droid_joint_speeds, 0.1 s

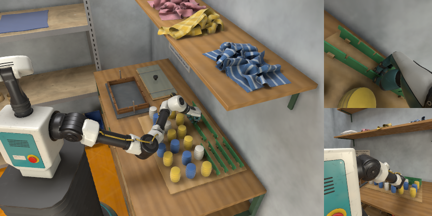R joints 14 58 77 20 -70 60, 435 -702 38, 4 -9 -100, 42 -90 10, 0, tips 15 40 124, 24 52 126, 5 52 124, -9 41 57, -20 38 54. Torso joints 320. Base. Camera -713 -611 1116, 76 6 -65, 9 -100 0

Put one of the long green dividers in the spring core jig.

[0.02, 0.19, 0.16, 0.18, -0.18, 0.02, 1.00, 0.000, 0.000, 0.000, 0.000, 0.000, 0.000, 0.000, 0.000, 0.000, 0.000, 0.000, 0.000, 0.000, 0.000, 0.000, 0.000, 0.000, 0.000, 0.00]
